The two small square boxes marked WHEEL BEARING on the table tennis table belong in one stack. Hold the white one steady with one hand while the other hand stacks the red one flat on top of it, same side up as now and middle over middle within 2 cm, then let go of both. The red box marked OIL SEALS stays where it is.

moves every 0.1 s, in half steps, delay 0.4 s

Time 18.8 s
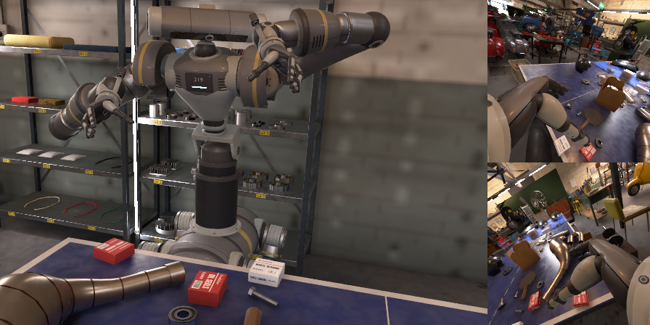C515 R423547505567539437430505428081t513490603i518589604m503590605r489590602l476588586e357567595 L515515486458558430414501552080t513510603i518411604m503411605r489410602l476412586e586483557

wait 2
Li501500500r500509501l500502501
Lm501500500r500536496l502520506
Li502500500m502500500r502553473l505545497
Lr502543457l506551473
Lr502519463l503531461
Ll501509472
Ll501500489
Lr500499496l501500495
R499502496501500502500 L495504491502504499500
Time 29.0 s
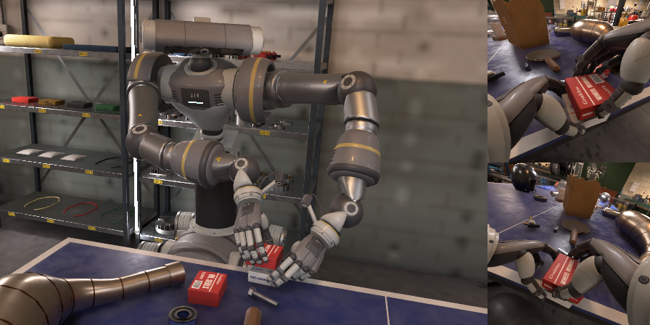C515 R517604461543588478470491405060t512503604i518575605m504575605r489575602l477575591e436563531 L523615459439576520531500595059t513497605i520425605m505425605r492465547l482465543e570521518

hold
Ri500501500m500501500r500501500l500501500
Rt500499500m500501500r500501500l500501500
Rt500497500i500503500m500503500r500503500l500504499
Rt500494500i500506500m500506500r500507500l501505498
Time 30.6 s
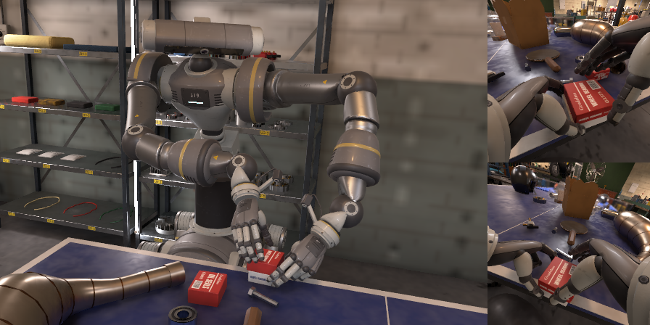C515 R513599464543588478469491405081t512492604i518586605m504585605r489586602l477585587e427562530 L523615459439576520531500595059t513497605i520425605m505425605r492465547l482465543e570521518

R449474539e441486504 Lt500500501i500499500m500499500
R464486527 L502498499t500502500i500498500m500498500
R482492511 L513490496t500505500i500494500m500494500r500500502l500500501
R495496504 L529476494t500507499i500492500m500491500l500501503
L545454498i500495500m500493500r500501505
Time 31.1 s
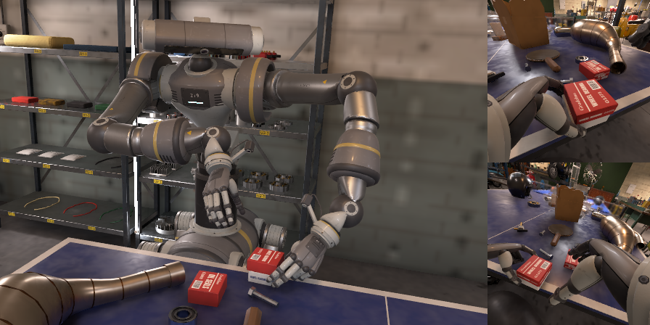C515 R498588475543588477469490405081t512492604i518586605m504586605r489586602l476586587e409559529 L523615459439576520531500595063t513500604i520424605m505423605r492465547l482465543e570521518

L554434508i500497500r500501503l500501504
L553424520t500501500
L547424528500500500500r499500504l501501503
L536440525r499499503
L524458518r500500502
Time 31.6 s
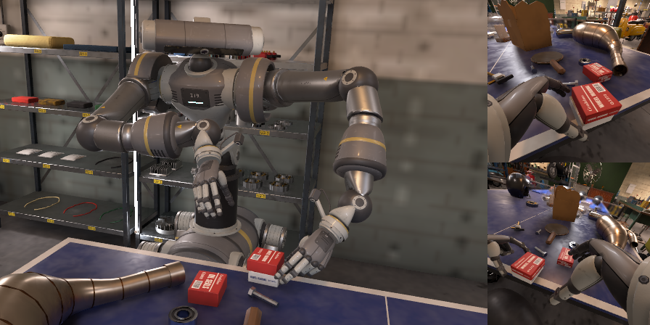C515 R493586479543588478470491405081t512492604i518586605m504586605r489586602l476586587e404558530 L529610458439577520531500595078t513506604i520415605m505415605r492466550l482466545e571517519

L511480509r500500501l500500501
hold
hold
R500500500
hold
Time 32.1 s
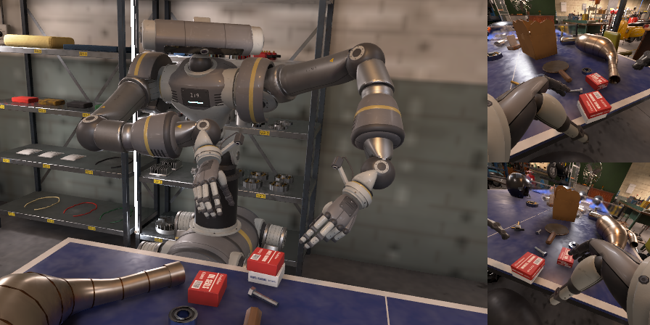C515 R493586479543588478470491405081t512492604i518586605m504586605r489586602l476586587e404558530 L540592464439577519530500595080t513507604i520414605m505414605r492466555l482467549e576504530

hold
hold
hold
hold
hold
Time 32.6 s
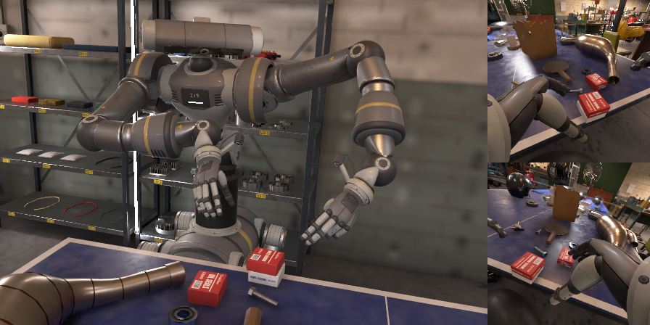C515 R493586479543588478470491405081t512492604i518586605m504586605r489586602l476586587e404558530 L540592465439577520530500595080t513507604i520414605m505414605r492466555l482467550e576503530

hold
hold
hold
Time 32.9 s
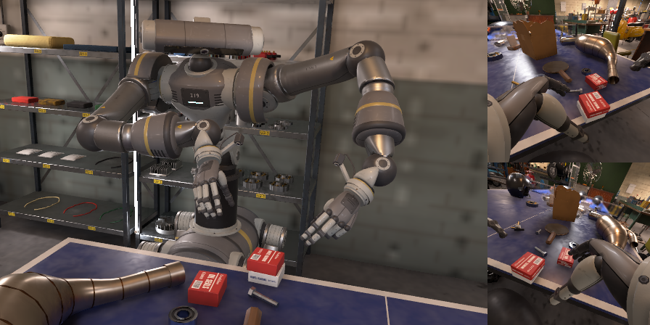C515 R493586479543588478470491405081t512492604i518586605m504586605r489586602l476586587e404558530 L540592465439577520530500595080t513507604i520414605m505414605r492466555l482467550e576503530

hold
hold
hold
hold
hold
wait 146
done
